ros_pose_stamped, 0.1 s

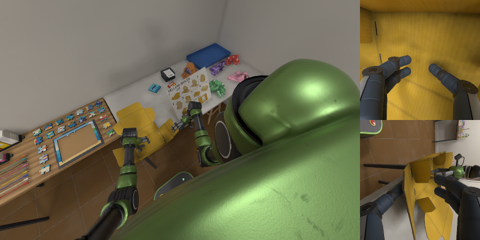R 424 -250 92, 2 88 -48, 1 48 88, 50, tips 0 -35 145, 12 32 146, -12 32 146. L 495 -14 29, 0 -45 -89, 2 89 -45, 30, tips 0 24 145, 12 -23 147, -12 -23 147. Base. Camera 82 -42 925, 41 -30 -86, -59 -80 0
right_pose: {position: {x: 0.4243, y: -0.2502, z: 0.0919}, orientation: {x: 0.013, y: 0.859, z: 0.512, w: 0.007}}
right_gripper: {position: 0.0505}
right_thumb: {thumb_x: 0.0000, thumb_y: -0.0353, thumb_z: 0.1455}
right_index: {index_x: 0.0115, index_y: 0.0324, index_z: 0.1464}
right_middle: {middle_x: -0.0115, middle_y: 0.0322, middle_z: 0.1463}
left_pose: {position: {x: 0.4953, y: -0.0144, z: 0.0291}, orientation: {x: 0.012, y: 0.973, z: -0.230, w: 0.000}}
left_gripper: {position: 0.0298}
left_thumb: {thumb_x: 0.0000, thumb_y: 0.0239, thumb_z: 0.1452}
left_index: {index_x: 0.0115, index_y: -0.0232, index_z: 0.1467}
left_middle: {middle_x: -0.0115, middle_y: -0.0228, middle_z: 0.1470}
base: {forward: 0.0000, left: 0.0000, turn_left: 0.000}

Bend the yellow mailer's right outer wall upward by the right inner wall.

right_pose: {position: {x: 0.4316, y: -0.2245, z: 0.1269}, orientation: {x: 0.012, y: 0.857, z: 0.515, w: 0.005}}
right_gripper: {position: 0.0494}
right_thumb: {thumb_x: 0.0000, thumb_y: -0.0343, thumb_z: 0.1456}
right_index: {index_x: 0.0115, index_y: 0.0327, index_z: 0.1465}
right_middle: {middle_x: -0.0115, middle_y: 0.0326, middle_z: 0.1464}
left_pose: {position: {x: 0.4938, y: -0.0125, z: 0.0180}, orientation: {x: 0.012, y: 0.972, z: -0.233, w: -0.001}}
left_gripper: {position: 0.0575}
left_thumb: {thumb_x: 0.0000, thumb_y: 0.0512, thumb_z: 0.1481}
left_index: {index_x: 0.0115, index_y: -0.0234, index_z: 0.1468}
left_middle: {middle_x: -0.0115, middle_y: -0.0226, middle_z: 0.1471}
base: {forward: 0.0001, left: 0.0001, turn_left: 0.000}
